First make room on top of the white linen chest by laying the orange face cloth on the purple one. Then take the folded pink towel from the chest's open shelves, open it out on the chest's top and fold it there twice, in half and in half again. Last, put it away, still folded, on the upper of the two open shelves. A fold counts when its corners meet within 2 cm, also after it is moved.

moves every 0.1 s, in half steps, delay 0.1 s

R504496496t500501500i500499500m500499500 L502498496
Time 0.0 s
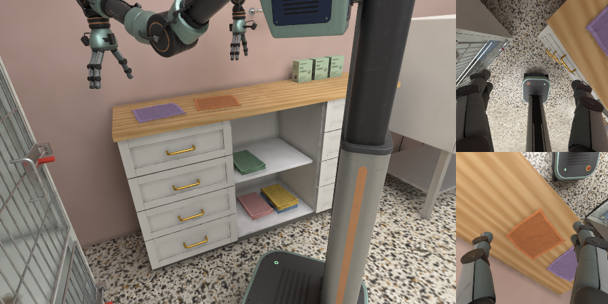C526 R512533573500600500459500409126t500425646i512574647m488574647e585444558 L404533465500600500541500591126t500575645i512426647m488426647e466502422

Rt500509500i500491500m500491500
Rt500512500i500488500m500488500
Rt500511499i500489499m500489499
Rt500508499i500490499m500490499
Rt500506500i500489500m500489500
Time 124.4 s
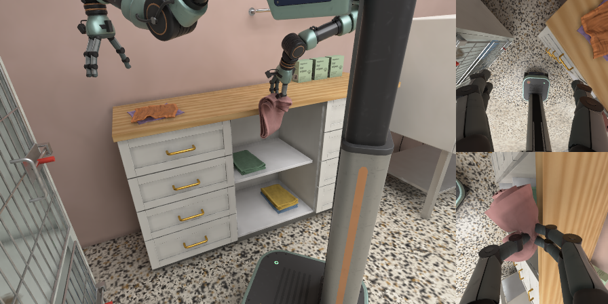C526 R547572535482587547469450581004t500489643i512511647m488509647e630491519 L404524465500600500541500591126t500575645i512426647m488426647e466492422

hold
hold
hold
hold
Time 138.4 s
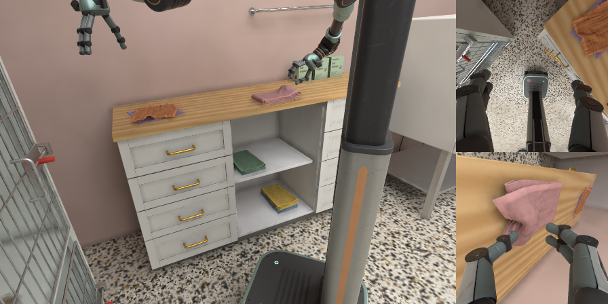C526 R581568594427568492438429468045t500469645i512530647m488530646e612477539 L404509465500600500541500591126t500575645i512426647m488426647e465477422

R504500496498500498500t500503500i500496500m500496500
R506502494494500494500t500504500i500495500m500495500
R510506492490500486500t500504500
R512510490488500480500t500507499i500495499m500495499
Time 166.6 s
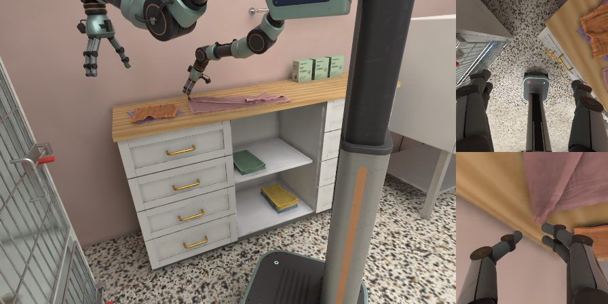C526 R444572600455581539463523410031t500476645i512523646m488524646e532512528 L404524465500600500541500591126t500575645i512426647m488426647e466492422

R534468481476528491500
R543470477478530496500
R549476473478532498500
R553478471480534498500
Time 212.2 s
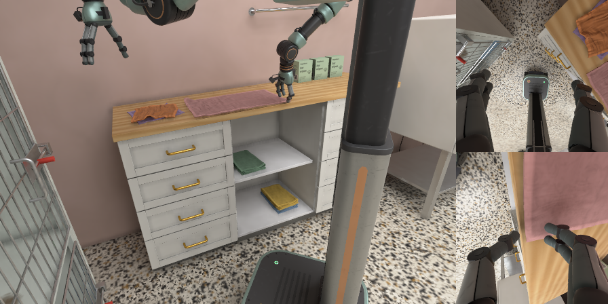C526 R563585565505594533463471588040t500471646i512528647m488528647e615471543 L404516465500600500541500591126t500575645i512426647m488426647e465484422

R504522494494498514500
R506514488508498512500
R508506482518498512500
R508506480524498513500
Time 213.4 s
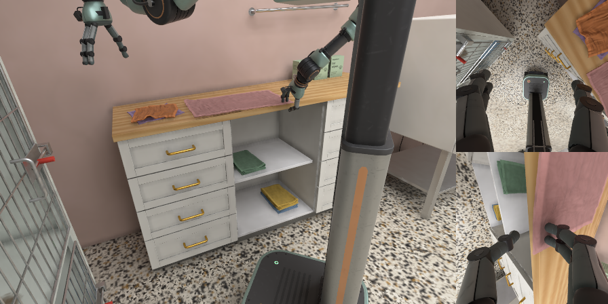C526 R566592558477574563473433569040t500471646i512528647m488528647e632489507 L404516465500600500541500591126t500575645i512426647m488426647e465484422

R502502492510500504500
R500500494504500502500
hold
Ri500498499
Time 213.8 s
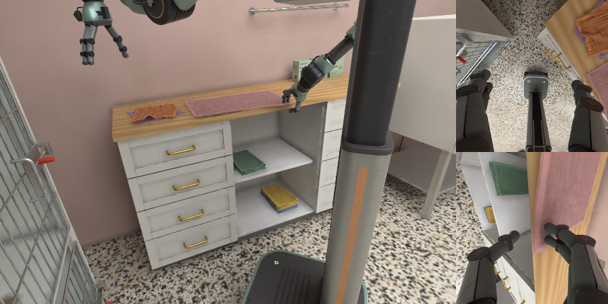C526 R566592557475571566475430566040t500471646i512528647m488528647e632491504 L404516465500600500541500591126t500575645i512426647m488426647e465484422

hold
R502498498t500504500i500494499m500495500
R502494500t500505500i500495500
R500488502t500505500i500495500m500495500
R500488502t500505500i500495500m500494500
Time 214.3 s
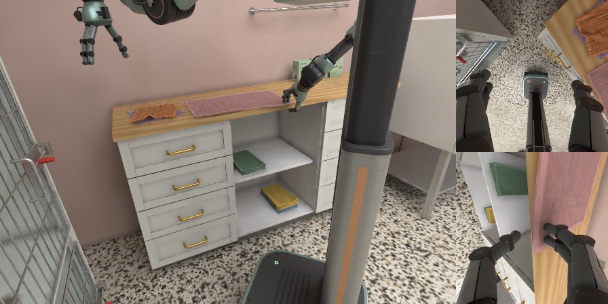C526 R566591557475571566474430566032t500475645i512524647m488524647e632490505 L404516465500600500541500591126t500575645i512426647m488426647e465484422

R500490502t500505500i500495500m500495500
R500492504t500505500i500495500m500495500
R500492502t500505500i500495500m500494500
R498492502t500505500i500495500m500495500
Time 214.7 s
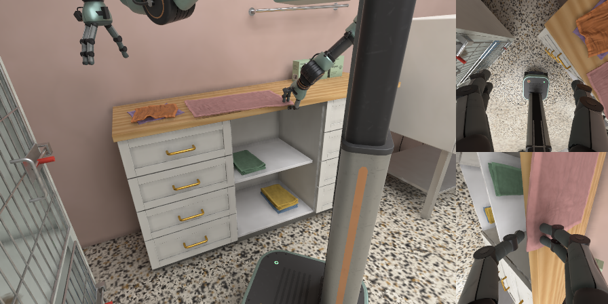C526 R566590558475571566474430566021t500481645i512519647m488519647e633489507 L404516465500600500541500591126t500575645i512426647m488426647e465484422

R498490502t500505500i500495500m500494500
R500490502t500505500i500495500m500494500
R500492502t500505500i500495500m500494500
R500492500t500505500i500495500m500494500
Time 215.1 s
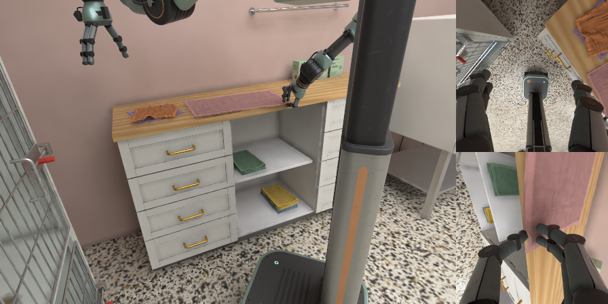C526 R566588559475571565474430566007t500488645i512512647m488511647e633487509 L404516465500600500541500591126t500575645i512426647m488426647e465484422

R500490498t500505500i500495500m500494500
R502490496t500505500i500495500m500494500
R502492494t500505500i500494500m500494500
Rt500506500i500494500m500493499
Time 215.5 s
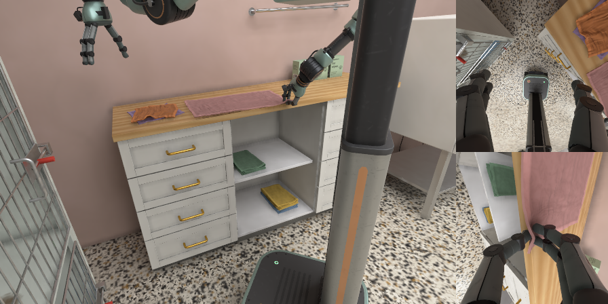C526 R566587559475571566474430566000t500491646i512508647m488507648e633486511 L404516465500600500541500591126t500575645i512426647m488426647e465484422

Rt500502499i500493499
Rt500509496i500493497m500491496
Rt500521489i500484492m500482491
Rt500531482i500476487m500475486
R502496498t500533479i500474485m500473484
R500492500502502498500
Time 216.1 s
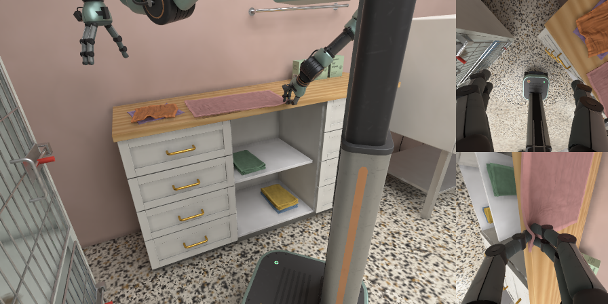C526 R566586559475571566474430566000t500493646i512506648m488504648e633486511 L404516465500600500541500591126t500575645i512426647m488426647e465484422

R498484502504504494500
R496474508506504488500
R496468510506506486500
R496474508504506488500
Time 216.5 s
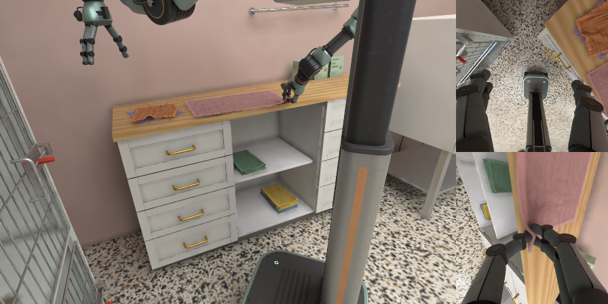C526 R565583560481570568472429565000t500493646i512506647m488504648e632485513 L404516465500600500541500591126t500575645i512426647m488426647e465484422

R498482504502504490500
hold
R502494500
hold
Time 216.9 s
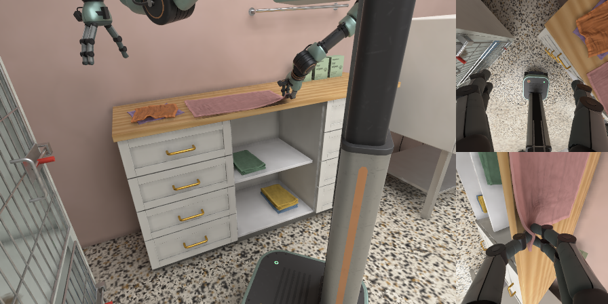C526 R565580562486570570469430565000t500493646i512505647m488504648e631485515 L404516465500600500541500591126t500575645i512426647m488426647e465484422

hold
R498490504502502498500
R496478516504504496500
R491462536506508490500
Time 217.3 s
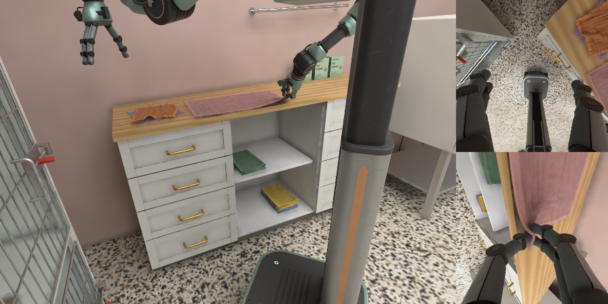C526 R565578563488570570469430564000t500493646i512505647m488504648e630484518 L404516465500600500541500591126t500575645i512426647m488426647e465484422

R487452556506510486500
R482454576506512486500
R480460590508512486500
R478470594506512486500
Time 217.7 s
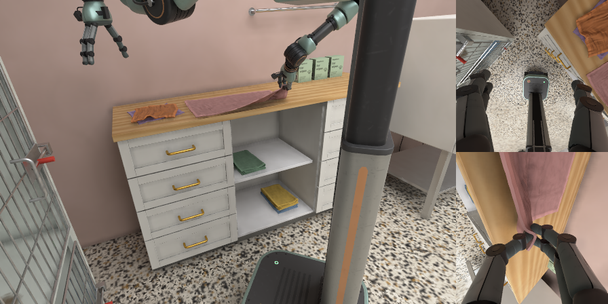C526 R561569579501567574467430563000t500493646i512505647m488504648e621478535 L404516465500600500541500591126t500575645i512426647m488426647e465484422

R480478594504510488500
R482488584502506494500
R486496574500504500500
R488506568498502506500
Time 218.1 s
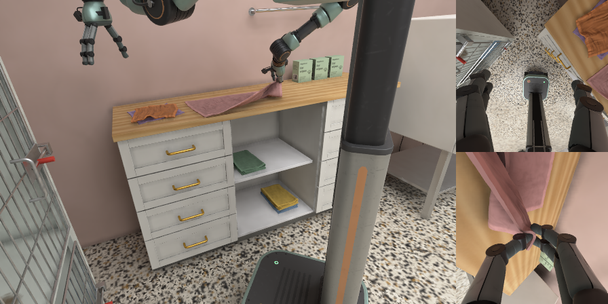C526 R557567598509566575468431564000t500493646i512505647m488504648e614480540 L404516465500600500541500591126t500575645i512426647m488426647e466484422

R489516564494498510500
R491524560492496514500
R493526554492496516500
R495522538494498514500
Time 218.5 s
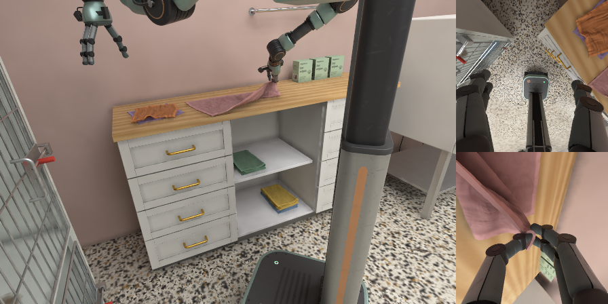C526 R554571611502570572472432567000t500493646i512505647m488504648e610483541 L404516465500600500541500591126t500575645i512426647m488426647e465484422

R498514522496498510500
R500504510498498506500
hold
hold
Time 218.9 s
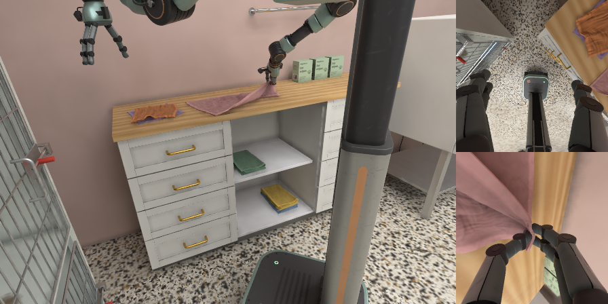C526 R553574616497572569475432569000t500493646i512505647m488504648e609485540 L404516465500600500541500591126t500575645i512426647m488426647e465484422

hold
hold
R500506504500498504500
R498516510500496510500
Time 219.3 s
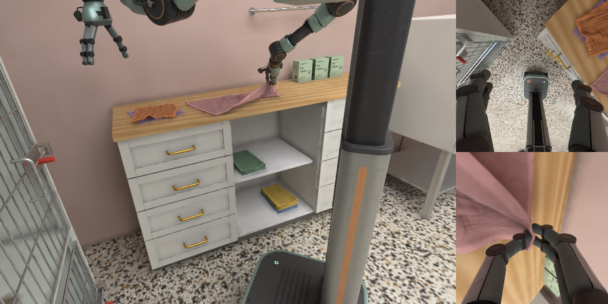C526 R553575616496572569476432569000t500493646i512505647m488504648e609485540 L404516465500600500541500591126t500575645i512426647m488426647e465484422

R498524516500494514500
R496528520500492516500
R496526518500494516500
R498518512502496512500
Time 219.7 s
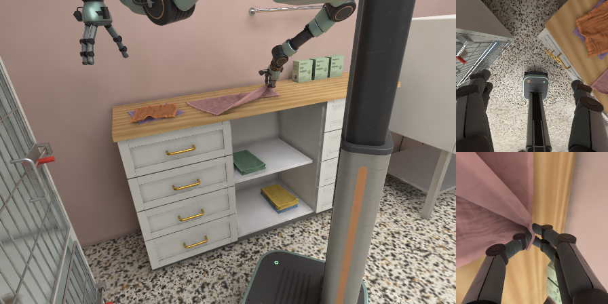C526 R552580620486571569480430569000t500493646i512505647m488504648e608491537 L404516465500600500541500591126t500575645i512426647m488426647e465484422

R500508506502498506500
hold
hold
hold
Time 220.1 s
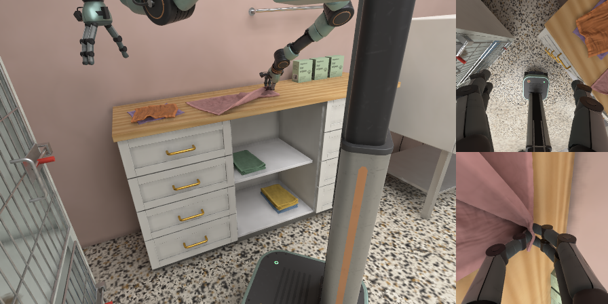C526 R551582622482570569482429568000t500493646i512505647m488504647e607493536 L404516465500600500541500591126t500575645i512426647m488426647e465484422

hold
Rt500531480i500475486m500475485
Rt500521487i500485491m500484491
Rt500500496i500503497m500504497
Rt500485499i500516499m500517499
Rt500481500i500518500m500520500
Rt500483501i500516501m500518501
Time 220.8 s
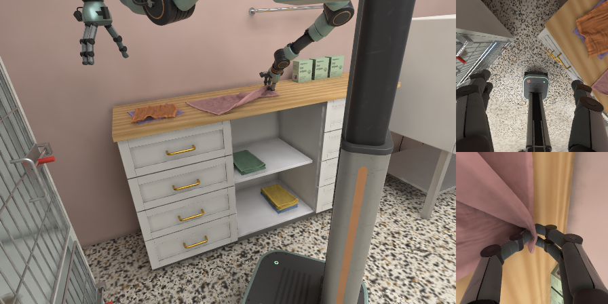C526 R551582622482570569482429568023t500479645i512520646m488519646e607493536 L404516465500600500541500591126t500575645i512426647m488426647e465484422

Rt500493501i500507501m500508501
Ri500501500m500501500
Rt500498501
Rt500497501i500499500
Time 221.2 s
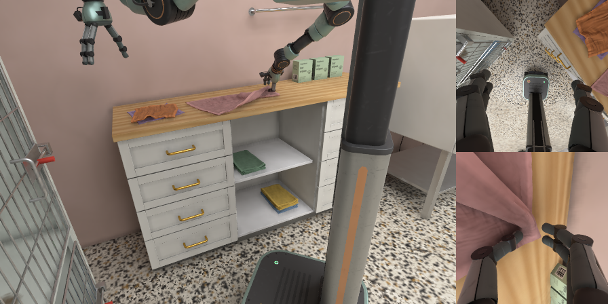C526 R551582622482570569482429568029t500477645i512524646m488524647e607493536 L404516465500600500541500591126t500575645i512426647m488426647e465484422

hold
R500494504498500500500
R498492510496500500500
R496488516t500497501
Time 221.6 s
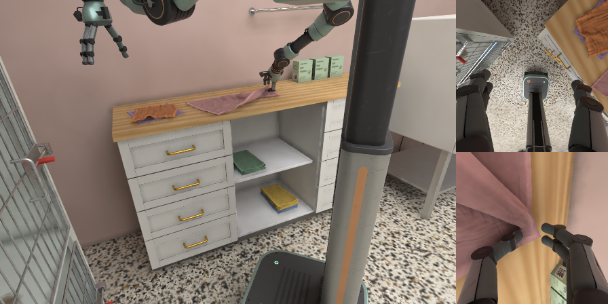C526 R551582623483572568481430569031t500475646i512523647m488523647e606493537 L404516465500600500541500591126t500575645i512426647m488426647e465484422

R494488516496500500500
R494488518496500498500
R496488518496500498500t500501500
R492486518496500498500t500502499
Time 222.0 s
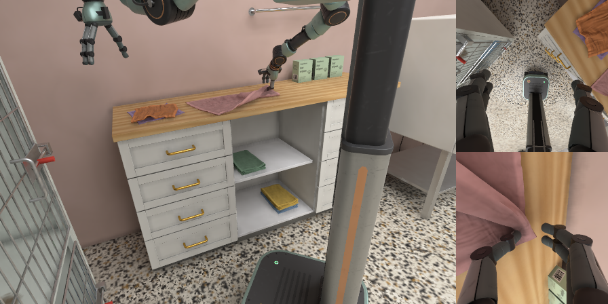C526 R550580627483574565481432571032t500474646i512523647m488523647e604492539 L404516465500600500541500591126t500575645i512426647m488426647e465484422

R492484522494500496500
R490474514492502490500
R486462502492502486500
R476450481492500480500
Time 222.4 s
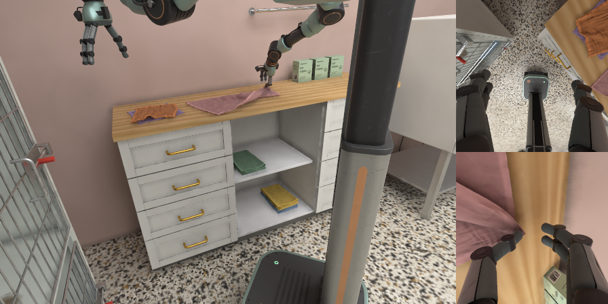C526 R547574630490579561476439575030t500476645i512523647m488523647e601491542 L404516465500600500541500591126t500575645i512426647m488426647e465484422

R473446467494498478500
R477454465496498484500
R489472474498498490500
R494484486
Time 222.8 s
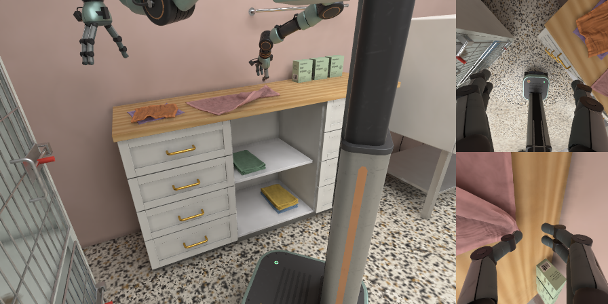C526 R542567624498581559468443576030t500476645i512523647m488523647e601486545 L404516465500600500541500591126t500575645i512426647m488426647e465484422

hold
R502498498
hold
R500498494t500496500i500505500m500504500
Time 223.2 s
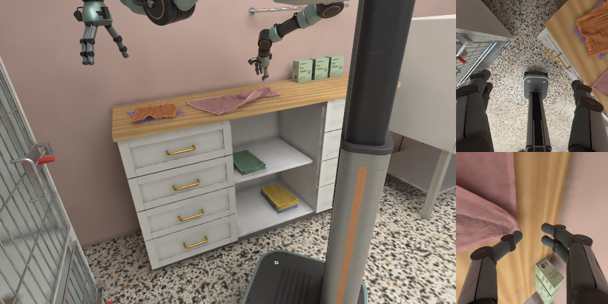C526 R542566624498581559468444576030t500476645i512523647m488523647e601485545 L404516465500600500541500591126t500575645i512426647m488426647e466484422

R494496488498498500500t500495500m500505500
R485496476496496500500
R469498457492494498500
R455500437490492498500
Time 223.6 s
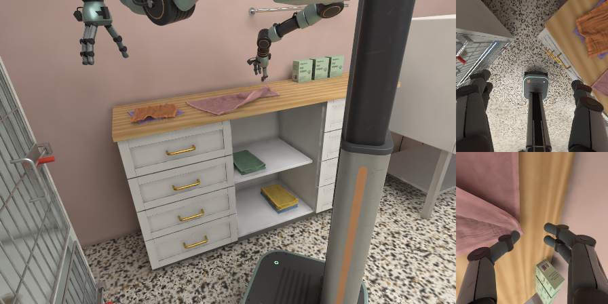C526 R538567619497583556466447577040t500471645i512528647m488528647e601487545 L404516465500600500541500591126t500575645i512426647m488426647e465484422

R444498425488488498500
R440500419486486498500
R436500417486486498500
R438500419486488498500
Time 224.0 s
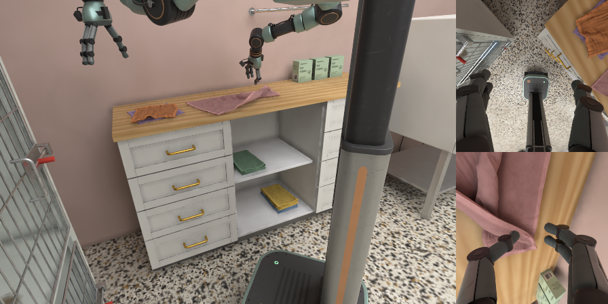C526 R524567600494588546456456578040t500471645i512528647m488528647e598494541 L404516465500600500541500591126t500575645i512426647m488426647e465484422

R438500417486488498500
R436500415486486500500
R438500417486486500500
R436500417486486500500
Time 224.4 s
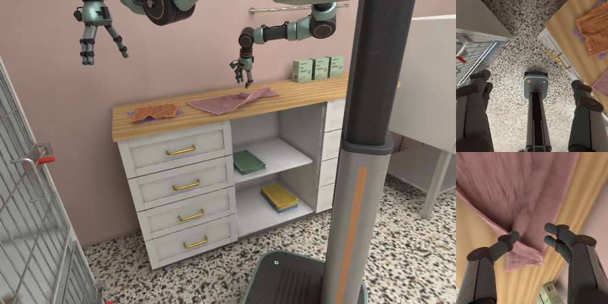C526 R511568584491592537449464578040t500471645i512528647m488528647e591506533 L404516465500600500541500591126t500575645i512426647m488426647e466484422

R438502417488486500500
R438502417488486500500
R436502415486484502500
R436500417486484502500
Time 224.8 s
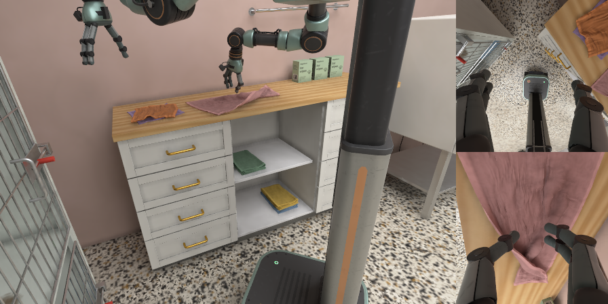C526 R497569566487595527440471575040t500471645i512528647m488528647e579518522 L404516465500600500541500591126t500575645i512426647m488426647e466484422

R438500417488486502500
R438502419488486502500
R442502423488486502500
R450500431490488502500
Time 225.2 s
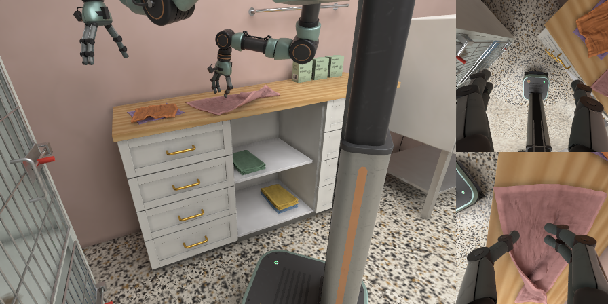C526 R484570549484597516433477570040t500471645i512528647m488528647e566524509 L404516465500600500541500591126t500575645i512426647m488426647e466484422

R463500449492492502500
R479500468494494502500
R492498486
hold
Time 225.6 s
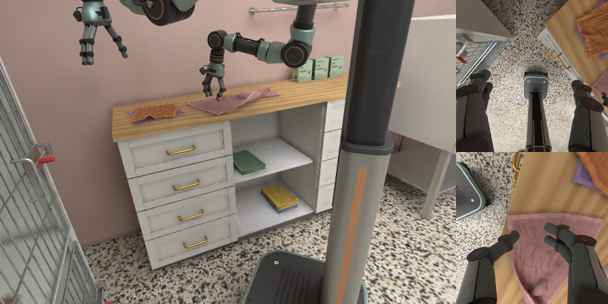C526 R478570541482598511430479568040t500471645i512528647m488528647e561526503 L404516465500600500541500591126t500575645i512426647m488426647e466484422

hold
hold
R506502496500498498500
R512508492498492494500
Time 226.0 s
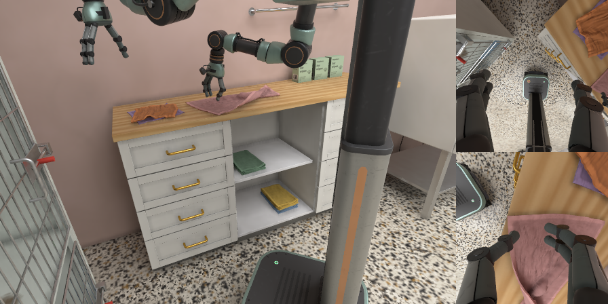C526 R478570541483598511429480568040t500471645i512528647m488528647e561526503 L404516465500600500541500591126t500575645i512426647m488426647e466484422

R520520486494486490500
R526530483492480486500
R526538485492478486500
R520542488492480486500
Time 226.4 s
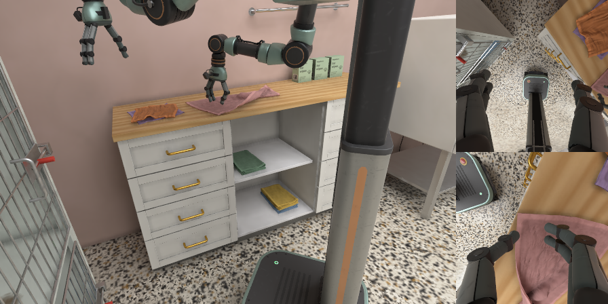C526 R483577538491599505419490558040t500471645i512528647m488528647e561526503 L404516465500600500541500591126t500575645i512426647m488426647e466484422

R510538494494486488500
R502530496496492490500
R504526496498496494500
R508522494500496498500
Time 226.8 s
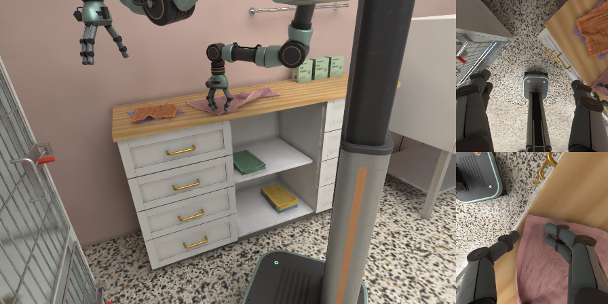C526 R485585538498600501415498552040t500471645i512528647m488528647e558526503 L404516465500600500541500591126t500575645i512426647m488426647e466484422

R516514488504498506500
R524506481508500514500
R528506479511500522500
R524508483515500528500
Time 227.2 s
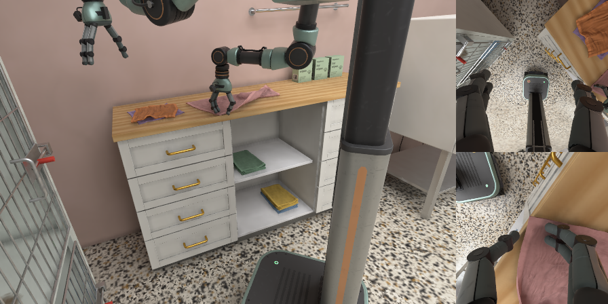C526 R489587535486599507415484551041t500471645i512529647m488529647e568527499 L404516465500600500541500591126t500575645i512426647m488426647e466484422

R520508486517500530500i500499500
R516508490517500530500m500499500
R512510490517500532500
R512510490517500532500
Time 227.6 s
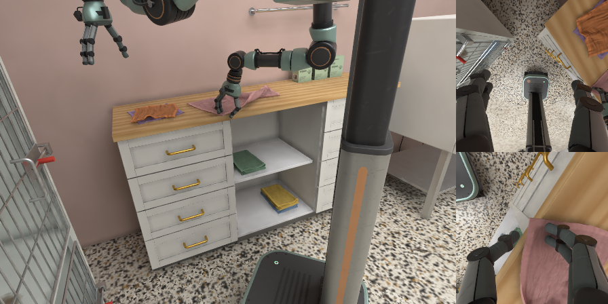C526 R491589533467593518421462548041t500471645i512529647m488529647e584527492 L404516465500600500541500591126t500575645i512426647m488426647e466484422

R514508488517500532500
R514508488517500532500
R510506490515500530500i500498500
R508506492511500528500m500498500
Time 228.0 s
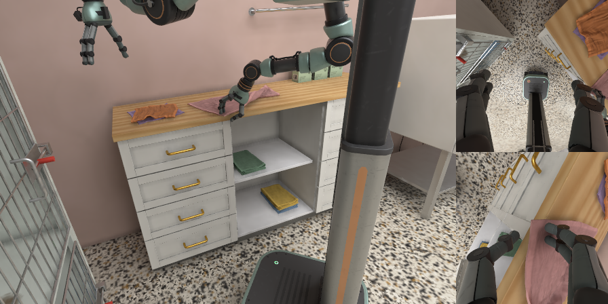C526 R493591532447580528432440542040t500471645i512528647m488529647e596524485 L404516465500600500541500591126t500575645i512426647m488426647e466484422

R506504494510500522500i500499500m500499500
R504502496506500512500
R502500498504500506500
R502498498i500501500
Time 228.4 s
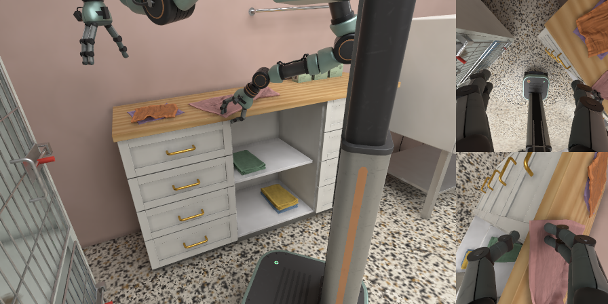C526 R494592531438572532440430539040t500471645i512527647m488528647e599523483 L404516465500600500541500591126t500575645i512426647m488426647e465484422

hold
hold
R498492498t500504500i500495500m500496500
R496488500t500505500m500495500
R494488500i500495500m500495500
